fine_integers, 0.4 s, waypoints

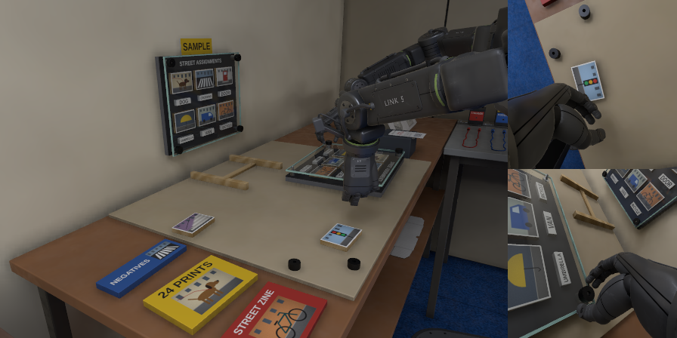R 535 -346 60, -2 0 -100, 89 45 -2, 32, tips 12 17 104, 20 62 105, 6 62 105, -8 33 55, -18 33 49. L 430 206 100, 13 -78 -61, 15 -59 79, 14, tips 13 -26 104, 20 -52 105, 6 -53 106, -8 -34 55, -18 -33 50. Base. Camera 391 951 394, 30 -90 -32, -95 -31 -2
53521,-34608,6011,-16374,-26663,212,3206,1242,1720,10399,1992,6152,10521,579,6220,10475,-807,3323,5461,-1798,3314,4856,42960,20612,10007,22096,2372,625,1404,1283,-2593,10428,2021,-5242,10503,574,-5271,10553,-849,-3387,5528,-1805,-3295,5023,0,0,0

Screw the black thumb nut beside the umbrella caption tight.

53644,-34614,6111,-5266,-30969,98,2942,1297,2062,10350,1992,5902,10471,479,6021,10425,-819,3340,5477,-1745,3327,4989,42935,20601,10022,22063,2347,668,1476,1312,-2562,10429,2019,-5250,10506,552,-5321,10555,-854,-3410,5493,-1781,-3297,5035,-11,-28,-3
